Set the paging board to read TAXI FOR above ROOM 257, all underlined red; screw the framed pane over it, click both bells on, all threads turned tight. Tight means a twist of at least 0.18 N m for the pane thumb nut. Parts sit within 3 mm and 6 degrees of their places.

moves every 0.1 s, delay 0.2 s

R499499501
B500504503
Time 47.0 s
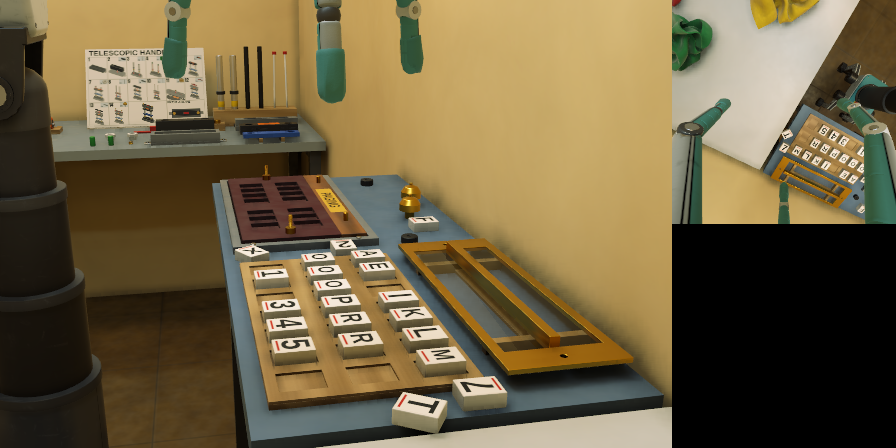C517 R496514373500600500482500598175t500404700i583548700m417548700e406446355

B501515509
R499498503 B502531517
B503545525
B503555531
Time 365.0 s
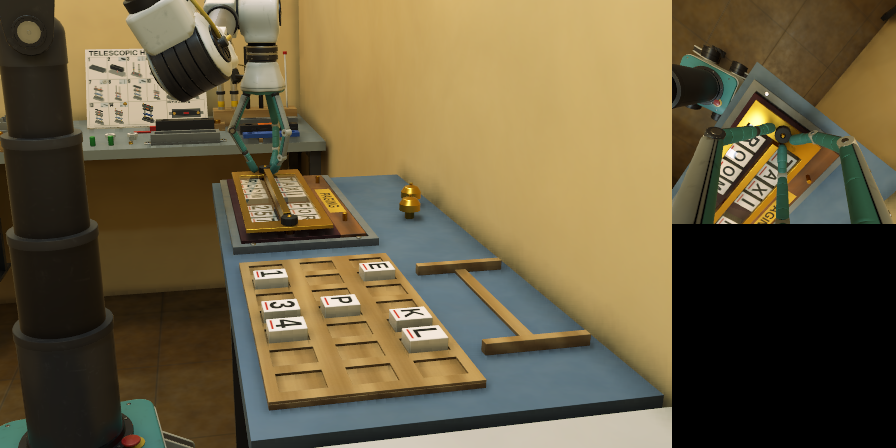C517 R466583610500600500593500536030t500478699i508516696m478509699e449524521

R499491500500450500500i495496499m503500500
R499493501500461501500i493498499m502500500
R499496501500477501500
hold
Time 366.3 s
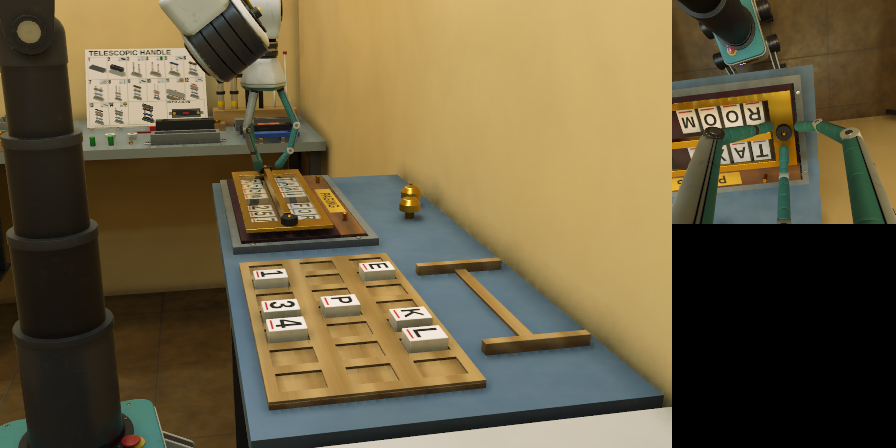C517 R466582609500600500543500590036t500476700i522512699m479512700e462517518

hold
Rt500503500i498499500m503499500
R499499500t500505500i496498500m504498500
Rt500505500i496498500m504497500
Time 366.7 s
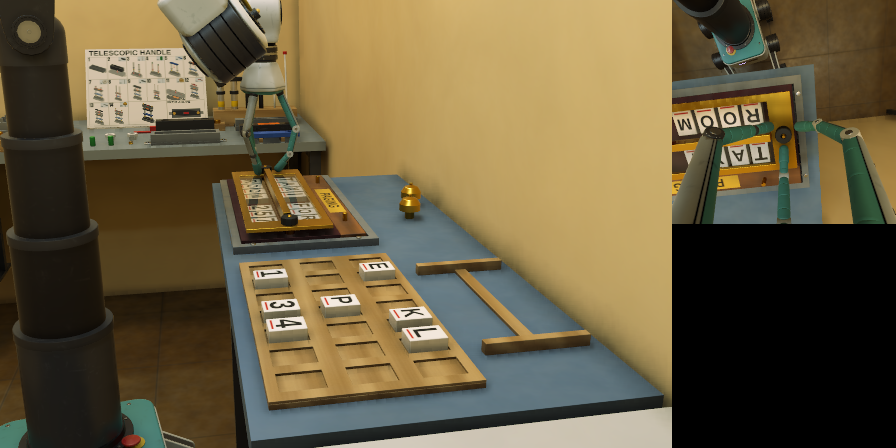C517 R466583610500600500543500590036t500476700i522512699m479512700e461517518

Rt500505500i496498500m504497500
Rt500504500i496498500m504498500
Rt500504498i495497498m505497498
Rt500511496i487492495m514492495
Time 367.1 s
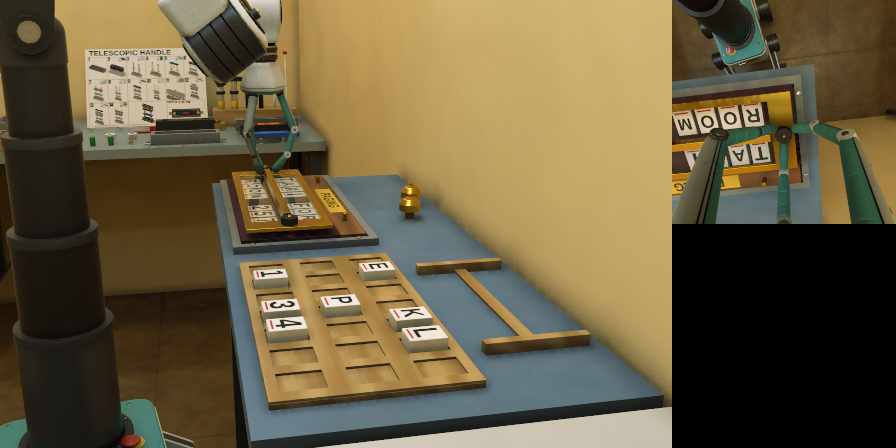C517 R466583609500600500543500590025t500482700i517510699m484509700e461517518

Rt500518493i480488491m522487490
R499499501500501500500t500515495i483490493m519488492
R499499501500510500500i484491494m518489493
R499499501500520500500t500514496
R499499501500528499500m517488493e489507502
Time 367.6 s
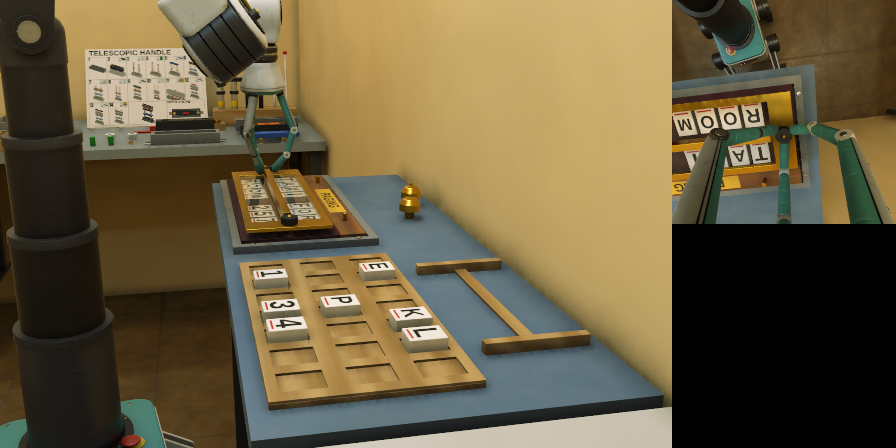C517 R466583609500600500544500590020t500484698i514508698m486509699e461517518

R499499501500531499500
R498499501500532500500t500516494i479493492m517484491
R498499501500530500500t500518493i475494491m518481490
R498499501500522500500t500520492i472494489m520478488
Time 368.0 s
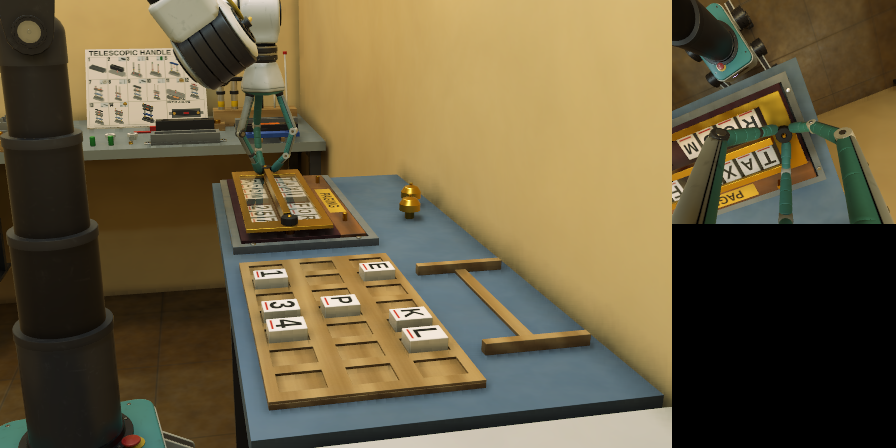C517 R466583609500600500569500572020t500484699i516505698m488511699e458519519

Rt500519493i471494489m520477489
Ri470495489
Ri470496489m520476488
hold
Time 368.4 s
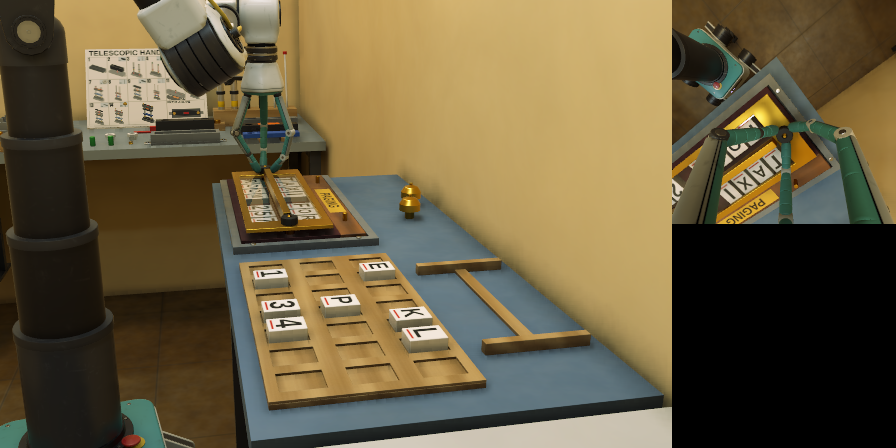C517 R466583609500600500584500554019t500485698i516504698m488510698e453522519

Ri469497489m520477488
R499498502500504500500
R499498502500512500500
R499498501500515500500
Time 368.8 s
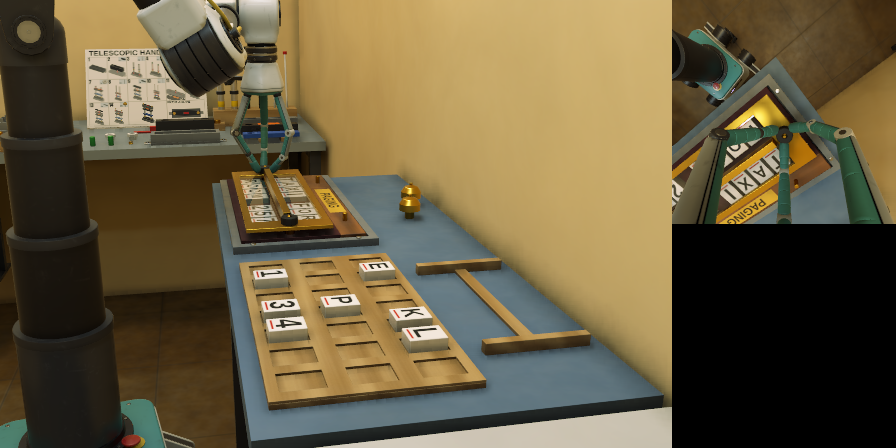C517 R466583609500600500584500554019t500485698i516505698m486508699e453522519

Ri469497489
hold
Ri468498489m522479488
hold
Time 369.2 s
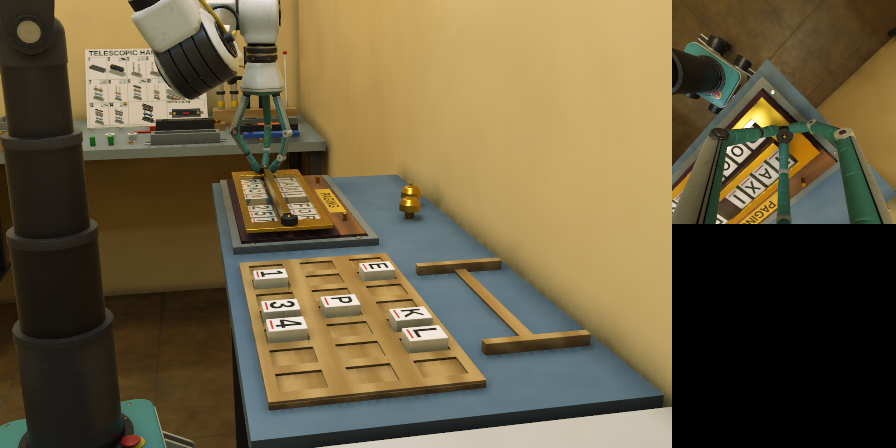C517 R466583609500600500590500543019t500485698i516505698m486508699e451523520

Ri468499489
Rt500514496i479494493m517485492
Rt500505499i492500498m506494498
Rt500499500i500501500m499500500
Ri501501500m499501500
Rt500499500i501502500m498500500
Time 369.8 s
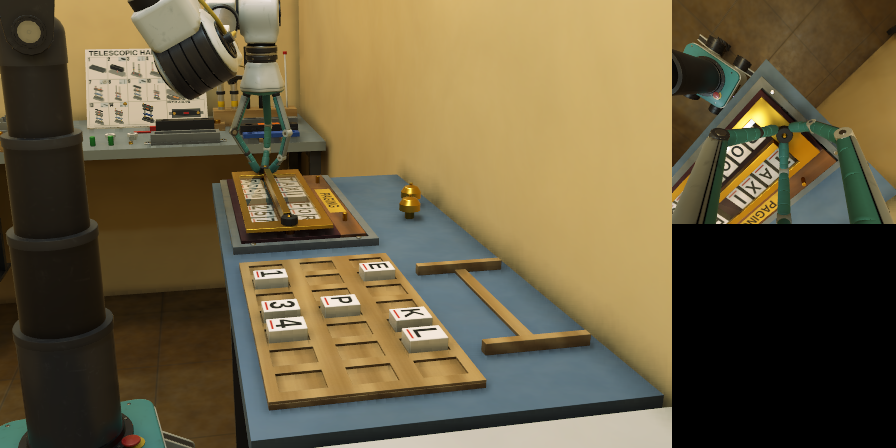C517 R466583609500600500591500542020t500484698i517505699m486508699e451523520

R499500501t500498500i501502500m499500500
Ri501502500m498501500
Rt500499499
Ri501500500
Rt500499500i501501500m499501500
R499499500500499500500t500496501i502503500m497502500
R499498500500489500500
R499496500500477500500
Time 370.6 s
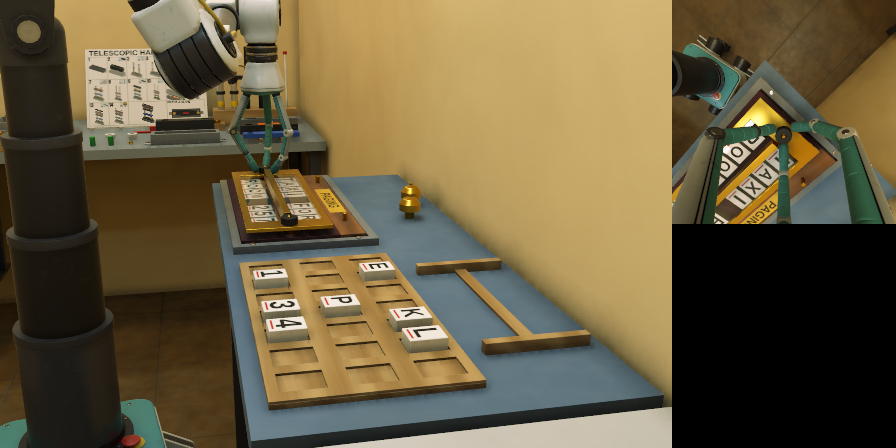C517 R466583610500600500591500542027t500481698i519508699m482510699e451523520

R499493500500465500500i501501501
R500491500500458499500t500499501
R499491501500458500500i500501500
R499492501499462500500i500501500e525484498
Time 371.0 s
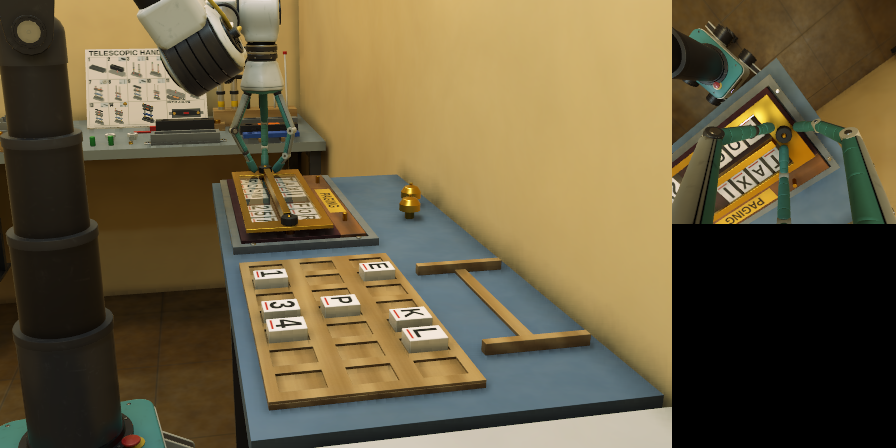C517 R466582609500600500580500560034t500477699i521511699m479512699e454521519

R499494501499474500500
hold
hold
R498499500
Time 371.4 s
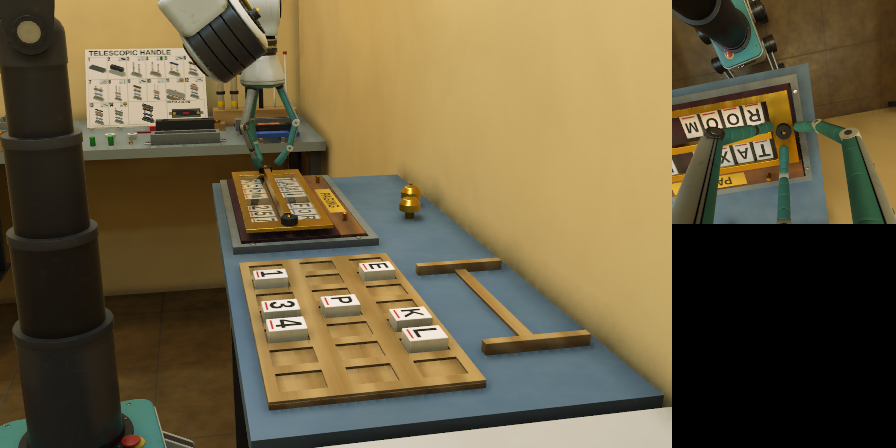C517 R466580609500600500546500589035t500476700i521512699m479512699e462516519

hold
hold
R499503500
R499507500
R499510500
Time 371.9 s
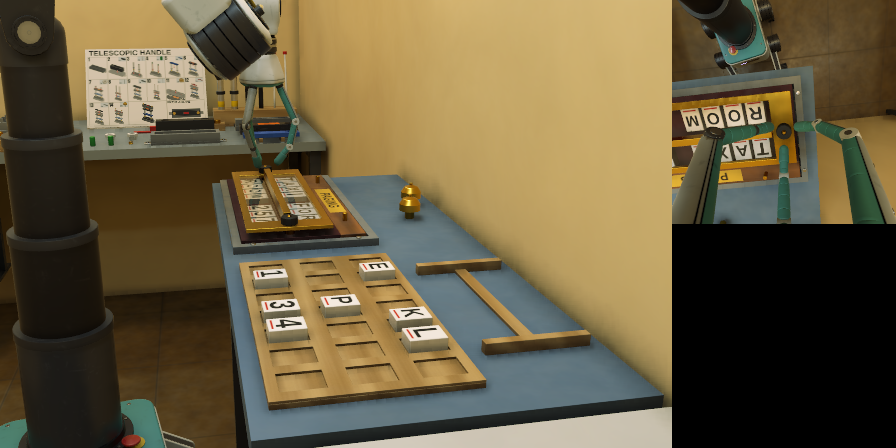C517 R466580609500600500543500590035t500476700i521512700m479512699e463516519

R499509501
hold
hold
hold
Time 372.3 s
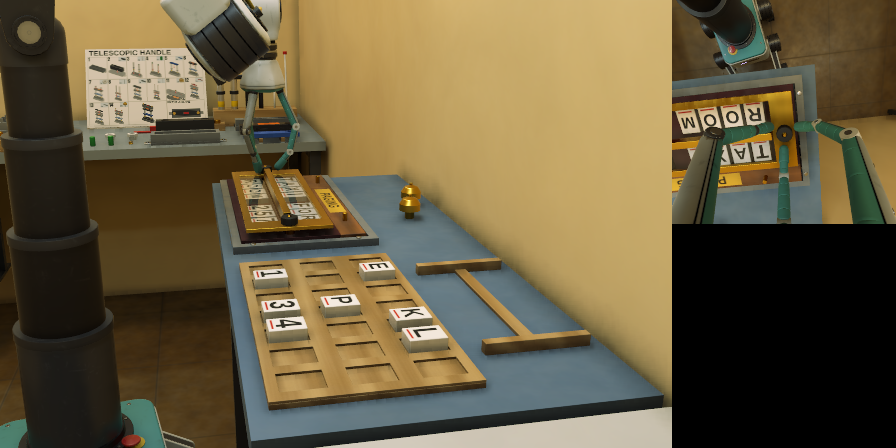C517 R466582609500600500543500590035t500476700i521512700m479512699e462517518

Rt500503500i497499500m502499500
Rt500505500i496498500m504498500
Rt500505500i496498500
Rt500505500i496497500m504498500
Ri496498500m504498500
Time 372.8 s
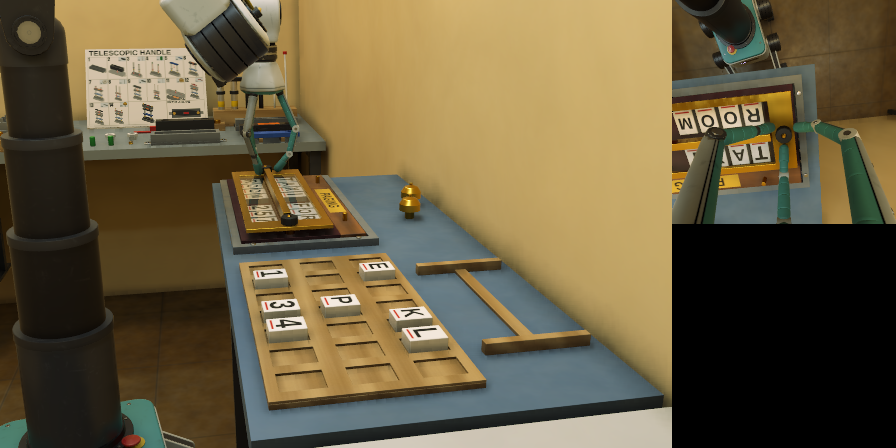C517 R466583609500600500543500590030t500479700i519511699m481511699e462517519

Rt500506498i493496498m506496498
Rt500513495i484491494m516491494
Rt500520492i476486489m523486489
R499499501501502500500t500520492i475485488m524486489
R499499501501510500500i474485488m525486489
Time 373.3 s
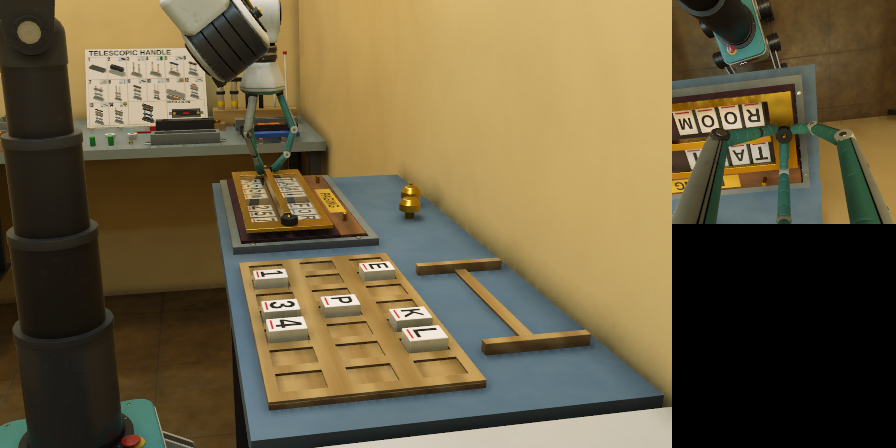C517 R466583609500600500543500590020t500484699i515508699m485508699e462517518

R499499501500520500500
R499499501500528500500i473487488m524485489
R499499501500531500500i472489488
R498499502500532500500i470491488m521482489
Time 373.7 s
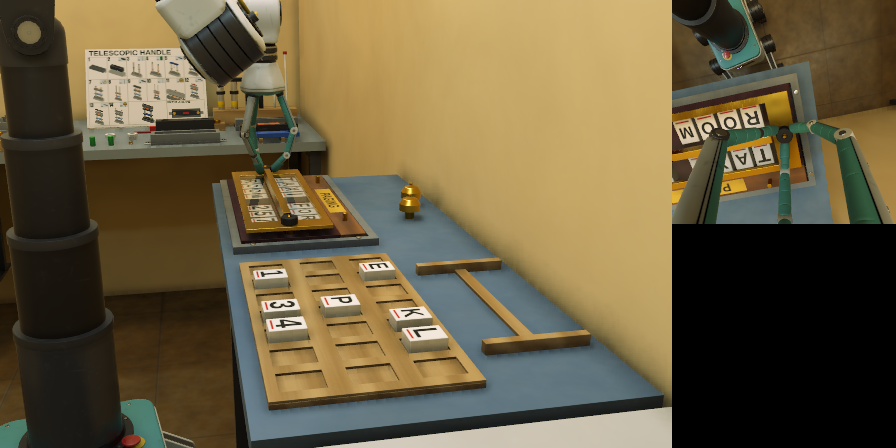C517 R466583609500600500555500584019t500485698i516506699m487510698e460518518

R498499502500531500500
R499499501500522500500t500520493i471492489m519479490
R499498500500512499500i472494489m519476489
Ri471496489m518475489
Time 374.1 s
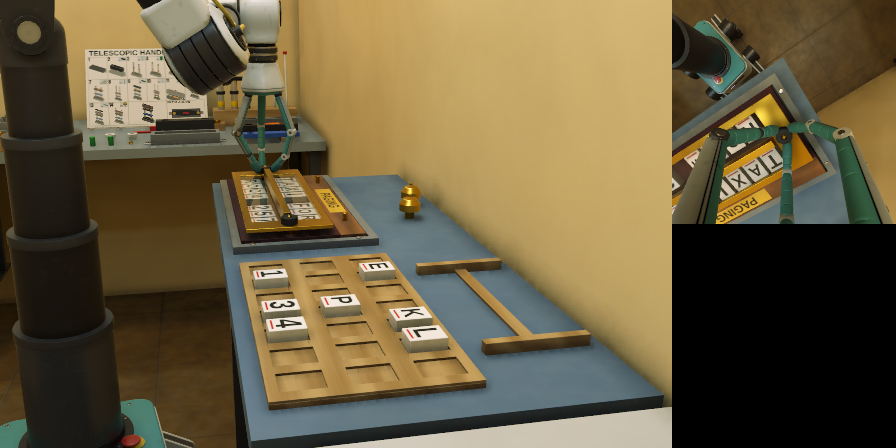C517 R466583609499600500581500559018t500485698i515504698m489513698e454521519

Ri471497489m517473489
Ri470498489m516472489
hold
Ri469499489m516471488
R500499500500502500500i469500489m515470488
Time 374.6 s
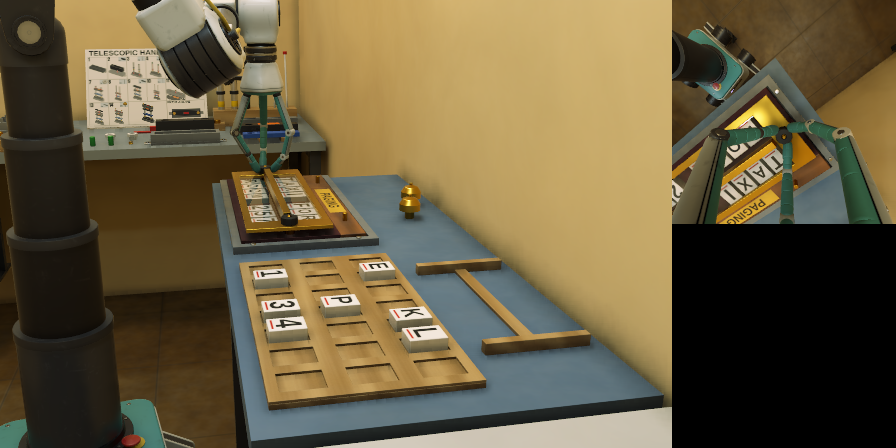C517 R466583609500600500584500554018t500485698i515503698m489513698e453522520

R500499500500508500500
R499499500500515500500t501519493i469500489m515468488
R499499500500514500500e495502502
Rt501519493i469501489m514468488
hold
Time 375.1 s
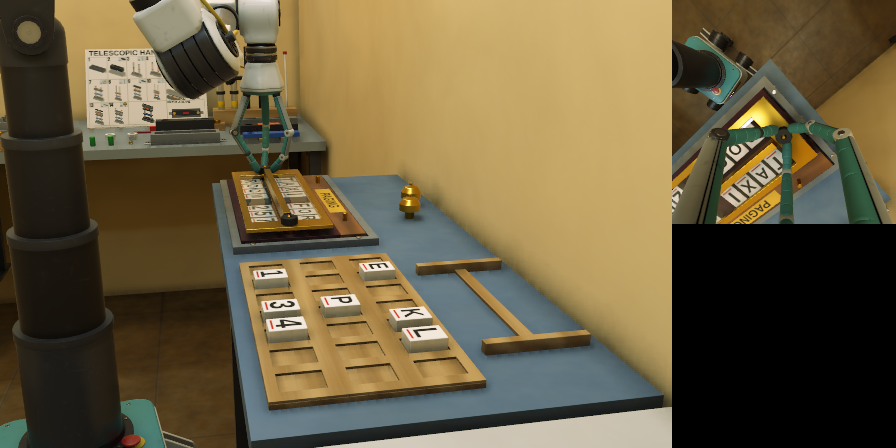C517 R466583610500600500589500546018t500484698i514505698m489512698e451523520

hold
hold
R499499499499507500500t501520493i470501489
R499499499499512500500
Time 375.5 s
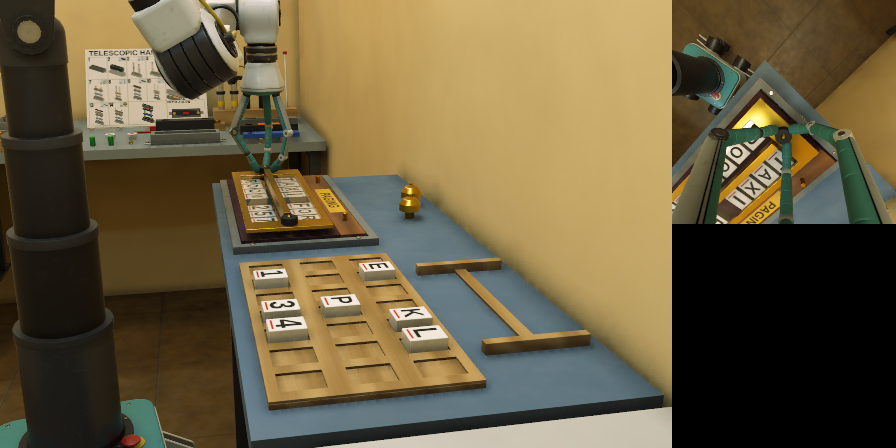C517 R466583610500600500591500542018t500484698i513506698m488512698e451523520

R499499500500511500500
R499499499500507500500
hold
hold
